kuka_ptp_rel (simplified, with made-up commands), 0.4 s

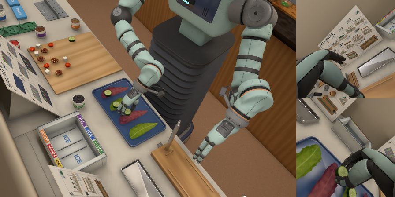R joints 57 7 -74 75 48 -100 124, 464 62 62, 0 0 -100, 98 -18 0, 26, tips 13 20 104, 18 58 105, 3 59 105. L joints 34 27 24 103 73 -133 42, 506 403 285, 0 0 -100, -100 0 0, 81, tips 13 10 103, 18 -89 104, 3 -90 105. Torso joints 342. Base. Camera 963 445 908, -55 -34 -76, -68 71 17

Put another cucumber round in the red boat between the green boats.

R: PTP_REL {A1 -0.31, A2 -0.76, A3 -0.72, A4 -1.73, A5 -1.14, A6 1.42, A7 -0.31}
R: GRIP(11.4)
L: PTP_REL {A1 -0.01, A2 0.02, A3 0.03, A4 -0.05, A5 -0.01, A6 0.05, A7 -0.07}
